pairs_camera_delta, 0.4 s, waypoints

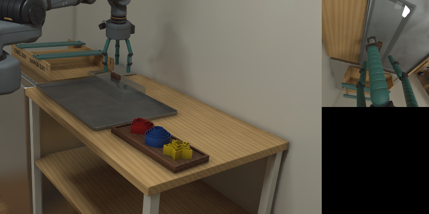R -186 -169 1711, -8 87 48, 10 49 -87, 91. Camera 1397, 8 -94 -34

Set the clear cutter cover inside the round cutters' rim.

position x=+0 y=+18 z=+5 rotation rx=-1.3 ry=+0.6 rz=-2.0 grip=-40
